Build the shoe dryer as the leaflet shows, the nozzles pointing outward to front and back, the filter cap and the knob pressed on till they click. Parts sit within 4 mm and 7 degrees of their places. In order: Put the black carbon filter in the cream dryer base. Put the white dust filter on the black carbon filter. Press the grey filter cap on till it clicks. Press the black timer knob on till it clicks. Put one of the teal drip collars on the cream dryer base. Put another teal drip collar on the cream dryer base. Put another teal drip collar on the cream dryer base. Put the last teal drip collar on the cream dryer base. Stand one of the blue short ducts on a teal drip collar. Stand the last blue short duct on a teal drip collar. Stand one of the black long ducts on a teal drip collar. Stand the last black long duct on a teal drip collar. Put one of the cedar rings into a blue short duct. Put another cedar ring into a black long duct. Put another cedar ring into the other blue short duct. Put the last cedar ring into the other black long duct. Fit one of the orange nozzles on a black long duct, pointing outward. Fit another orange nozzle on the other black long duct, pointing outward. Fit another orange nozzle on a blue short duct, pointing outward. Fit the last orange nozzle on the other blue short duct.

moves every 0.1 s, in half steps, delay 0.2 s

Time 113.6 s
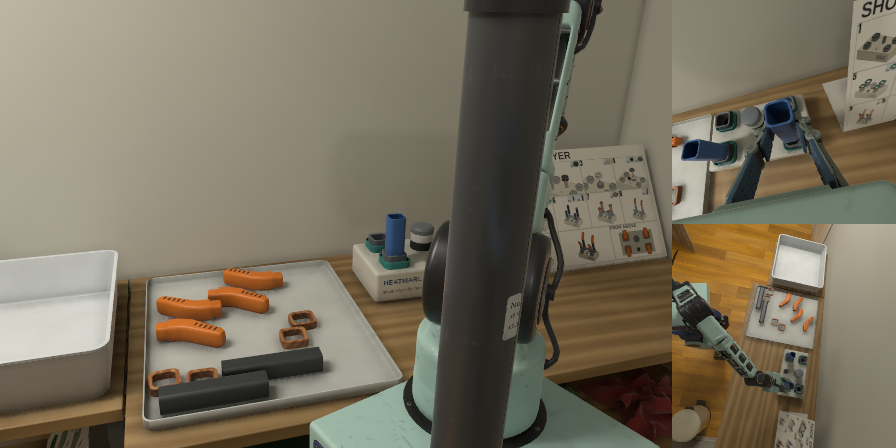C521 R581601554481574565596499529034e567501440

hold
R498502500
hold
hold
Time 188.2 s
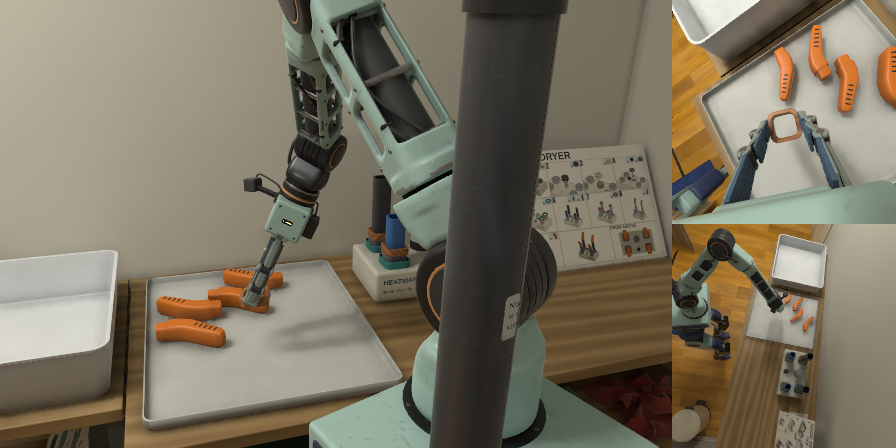C521 R470619487460592500505503600049e498496423

R579466567501526496500
R580466569503528496500
R579466567502528498500
R579464567502528498500
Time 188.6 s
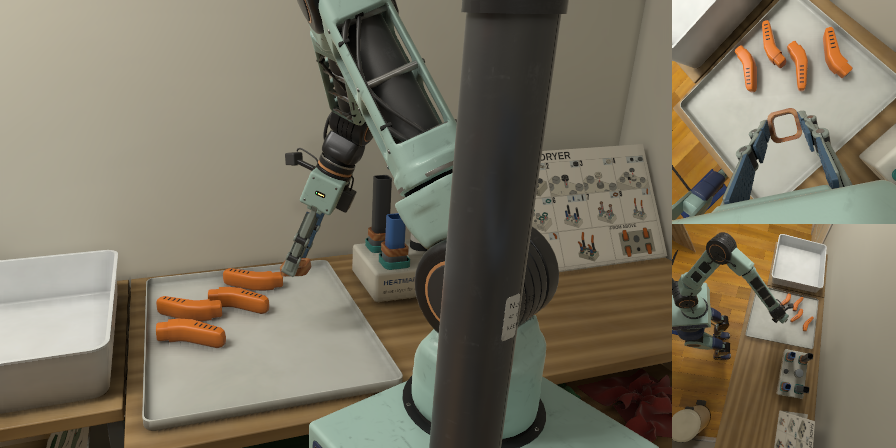C521 R488611502464593507525502597049e502495426

R578464569502528498500
R580466569502528498500
R579466567504526499500
R578464569504526499500
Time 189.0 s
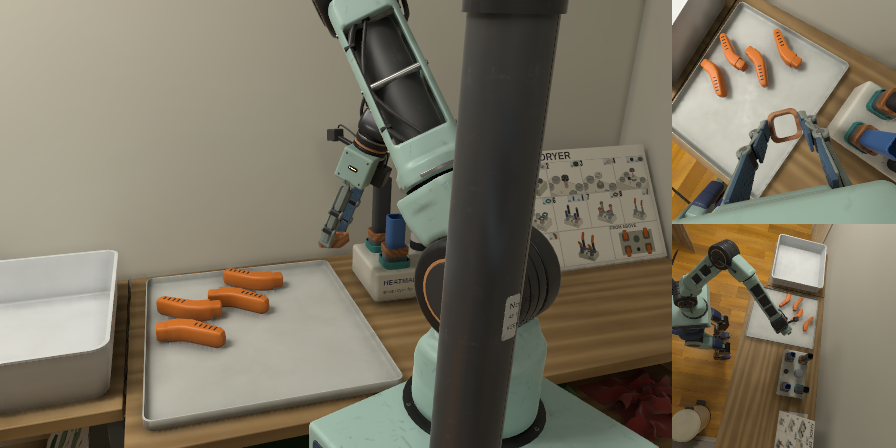C521 R505603517468593516545501589049e506497431

R578464569504528501500
R578466569504528501500
R579466567506528501500
R579464567506526501500
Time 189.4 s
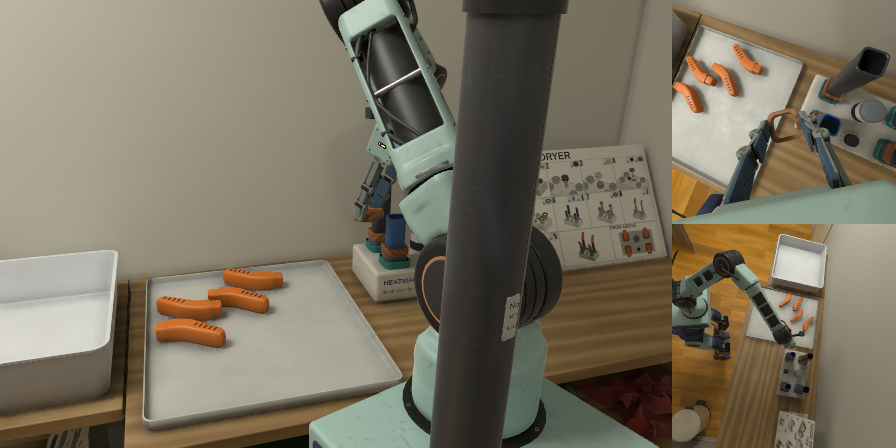C521 R522596531472593524562499578049e510501438

R579464567505526503500
R580466569505528503500
R581466567505528503500
R580464569507528504500
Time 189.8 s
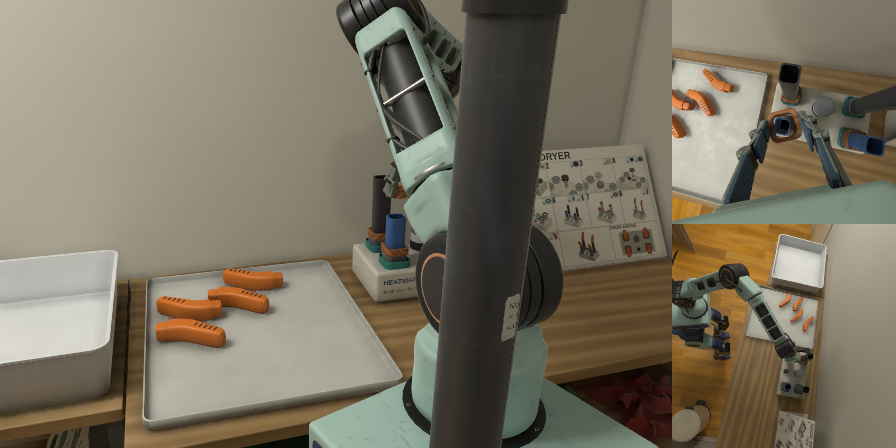C521 R540588546477592531577498564049e517506447

R580466569509526506500
R580468569509526506500
R580472569509526506500
R577480566507526505500
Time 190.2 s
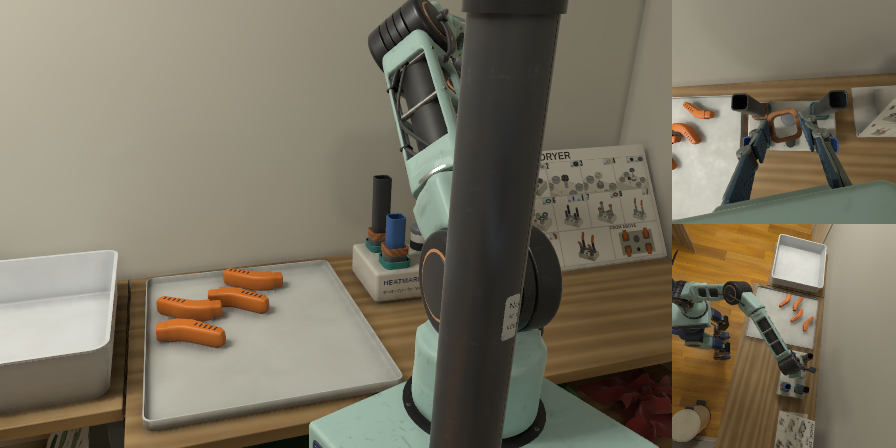C521 R557580560481590539588498547049e528514456

R561502551507520505500
R540522534507514504500
R517526518
R503522507
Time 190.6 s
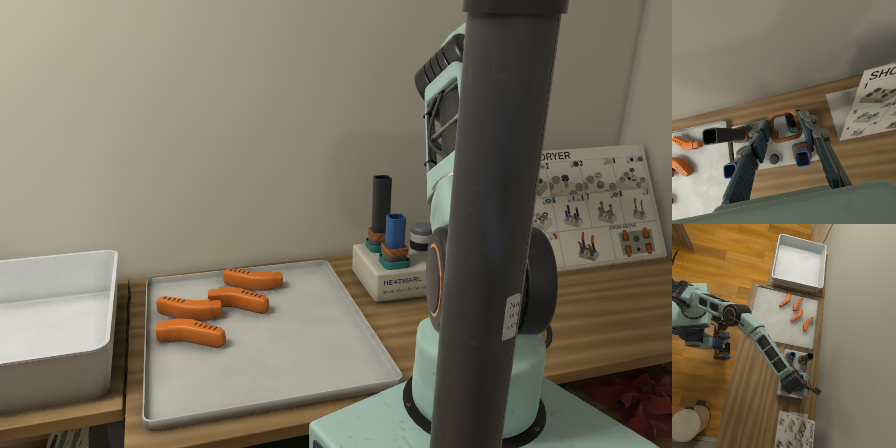C521 R573577573486588545595500530049e545526463

R500512502
R500506500
hold
hold
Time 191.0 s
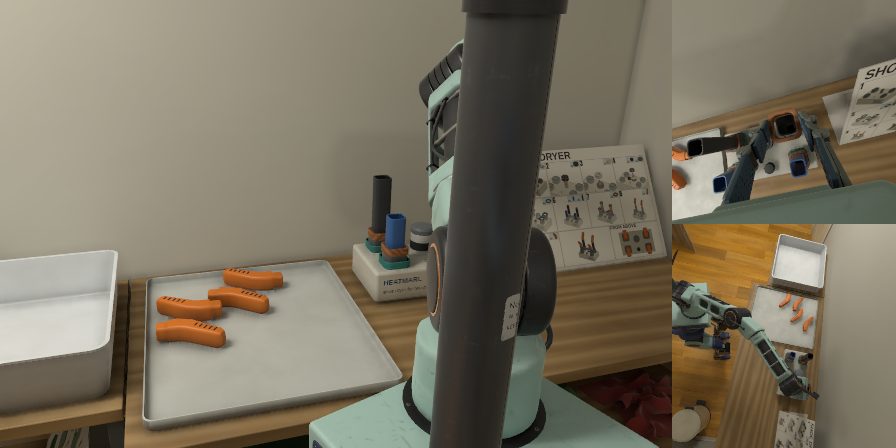C521 R576582576486587548596500527049e546529464

hold
R500504502498500500500
R498508502496500499500
R498512502
R500514502498498500500
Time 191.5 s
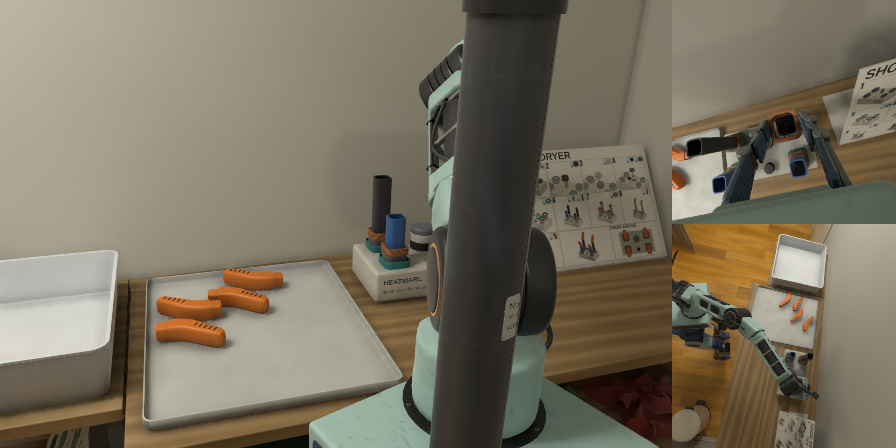C521 R576582576486587548596500527049e546529464

R500516500
R500520500
R498528500
R500540500
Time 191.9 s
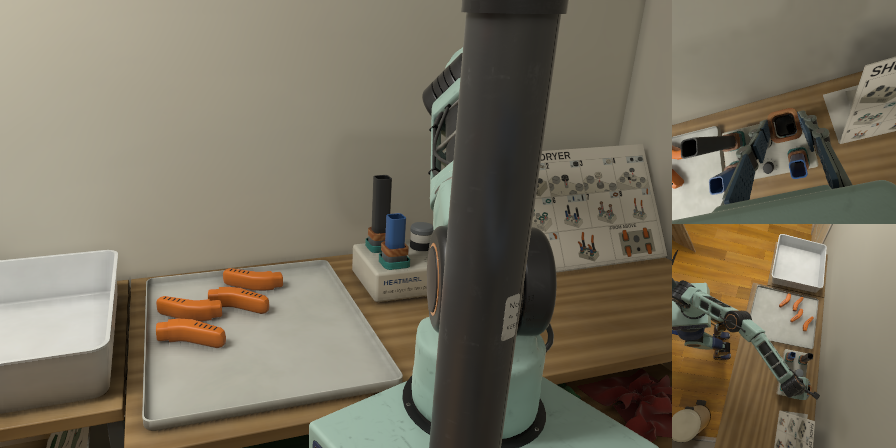C521 R575585576487588545596500528049e547532465

R500552500
R500560498
R502562498500502500500
R500562500
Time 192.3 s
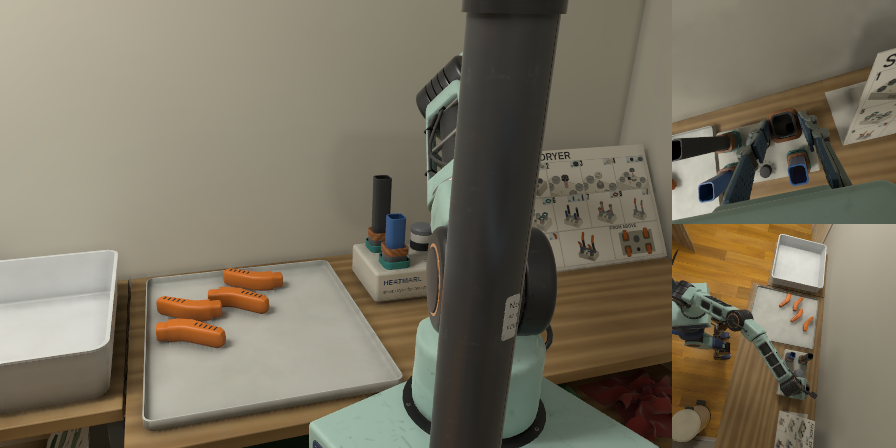C521 R575594576486588545596500528049e545533466

R500564500e499516506
R500562500
R502558498
R500558498
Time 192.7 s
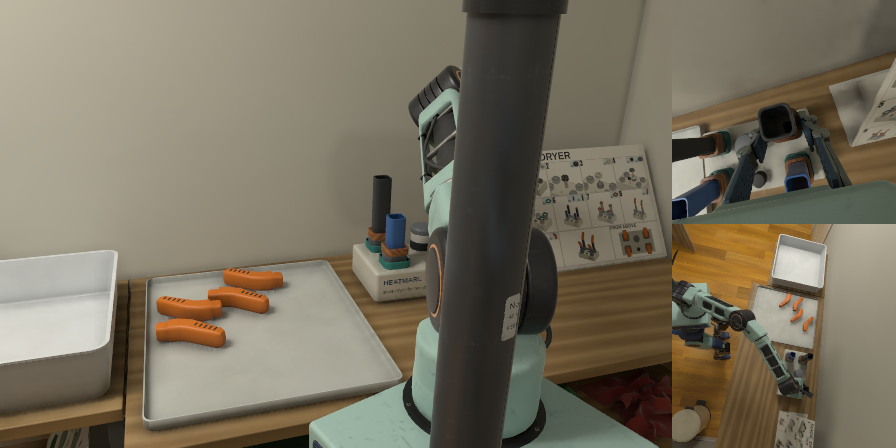C521 R575608576486588545596501528049e543537467

R500546498
R500532498
R500516498
hold
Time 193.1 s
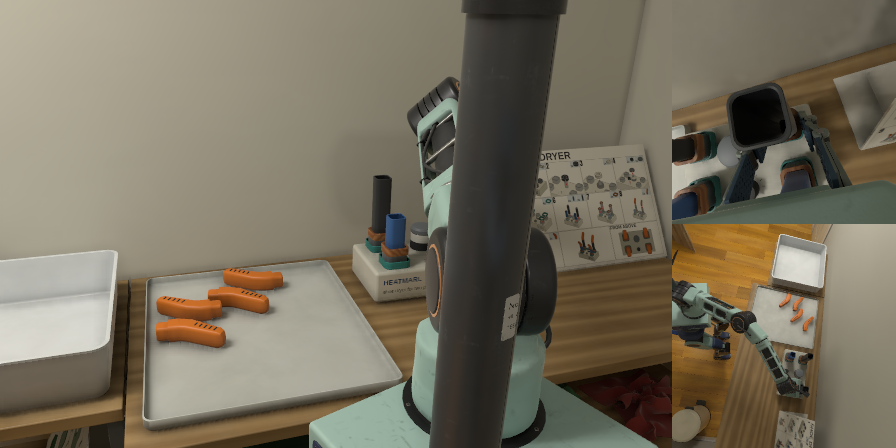C521 R575619576486588546596500528049e543541468

hold
R502508498496500499519
hold
hold
